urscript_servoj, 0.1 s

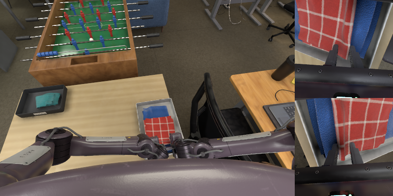R joints 39 51 -110 109 4 -55 5, 314 -154 45, 42 4 -91, 90 8 42, 26. L joints 36 12 -101 88 -33 -74 47, 304 -46 45, 42 4 -90, -90 -8 -43, 26. Torso joints 878. Base. Camera 123 -7 815, 52 -4 -85, -7 -100 0
servoj([0.6790, 0.8825, -1.9217, 1.9021, 0.0672, -0.9552, 0.0808]) # right
rq_move(194) # right
servoj([0.6238, 0.2067, -1.7576, 1.5429, -0.5814, -1.2994, 0.8253]) # left
rq_move(196) # left
set_torso([0.878])
set_base([0.000, 0.000, 0.0000])

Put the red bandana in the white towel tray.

servoj([0.6851, 0.9090, -1.9391, 1.9518, 0.0936, -0.9776, 0.0609]) # right
servoj([0.6036, 0.2199, -1.7328, 1.5842, -0.6029, -1.3377, 0.8251]) # left
set_base([0.000, 0.000, -0.0004])
